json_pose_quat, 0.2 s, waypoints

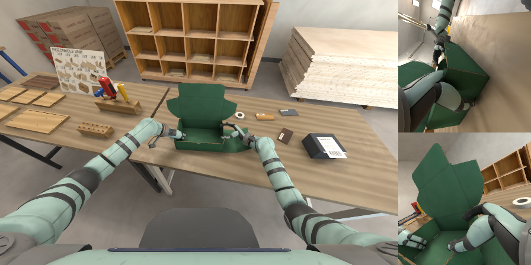R 519 -121 76, 4 96 -27, 99 -1 10, 58, tips 16 5 105, 18 75 105, 7 77 105. L 519 108 17, 39 -7 -92, 2 100 -6, 12, tips 12 -27 105, 17 -50 104, 4 -52 104. Base. Head 0 49. Camera 85 -3 609, 63 0 -78, 0 -100 0
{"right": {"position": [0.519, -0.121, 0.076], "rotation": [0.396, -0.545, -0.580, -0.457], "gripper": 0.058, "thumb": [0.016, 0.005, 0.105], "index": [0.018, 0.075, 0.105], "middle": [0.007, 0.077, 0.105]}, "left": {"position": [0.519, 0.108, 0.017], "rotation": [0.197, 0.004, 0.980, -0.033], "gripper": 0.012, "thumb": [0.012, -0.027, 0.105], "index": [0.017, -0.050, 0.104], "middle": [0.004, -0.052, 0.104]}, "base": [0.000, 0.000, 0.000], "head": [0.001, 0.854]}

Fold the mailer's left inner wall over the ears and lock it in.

{"right": {"position": [0.523, -0.119, 0.074], "rotation": [0.395, -0.549, -0.579, -0.456], "thumb": [0.013, 0.004, 0.104], "index": [0.018, 0.074, 0.106], "middle": [0.004, 0.076, 0.105]}, "left": {"position": [0.523, 0.110, 0.015], "rotation": [0.195, 0.004, 0.980, -0.033], "gripper": 0.000, "thumb": [0.014, -0.039, 0.102], "index": [0.017, -0.049, 0.104], "middle": [0.004, -0.051, 0.104]}}
